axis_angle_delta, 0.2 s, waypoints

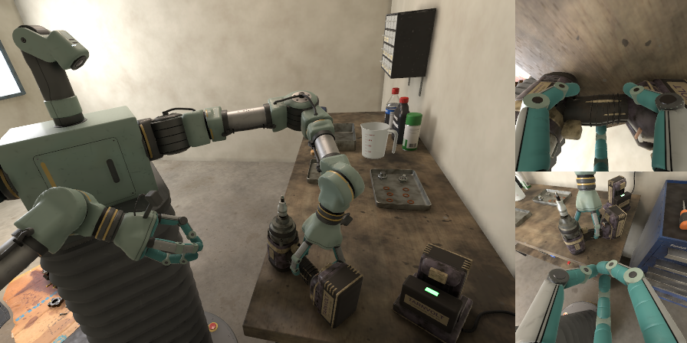R 349 150 214, 27 76 -59, 65 -60 -47, 7, tips 0 -13 145, 10 -5 145, -5 9 144. L 399 405 59, -16 -25 -96, 80 54 -27, 73, tips 0 45 146, 38 -22 146, -38 -22 147. Camera 803 83 596, -79 40 -45, 50 86 -11

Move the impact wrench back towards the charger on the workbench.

right position: 0.0 0.0 0.0; gripper: 0.3; thumb: 0.0 -0.2 0.1; index: -0.5 0.1 -0.2; middle: 0.1 -0.3 0.0
left position: -0.3 -0.5 -2.0; rotation: -0.59 -0.81 0.06 0.4; gripper: 7.3; thumb: 0.0 0.0 0.0; index: 0.0 0.0 0.0; middle: 0.0 0.0 0.0
